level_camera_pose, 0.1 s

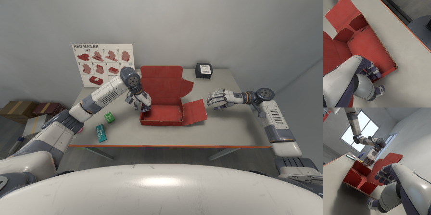R 285 489 348, -65 76 7, -76 -65 7, 52, tips 15 13 125, 21 80 126, 4 80 125, -12 81 122, -28 83 109. L -128 528 348, -44 90 -2, -90 -44 0, 22, tips 15 -27 125, 21 -62 124, 4 -66 123, -12 -67 121, -28 -69 109. Base. Head 0 56. Camera 1406, 0 83 56, 100 0 0
R571622337435576507424435507052t500500500i500500500m500500500r500500500l500500500 L468632337456590498410456500022t500500500i500500500m500500500r500500500l500500500 B500500500 E500500

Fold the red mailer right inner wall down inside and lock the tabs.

R571623338435576507424435508053 L466638337453588495412453501053i503464502m498475507
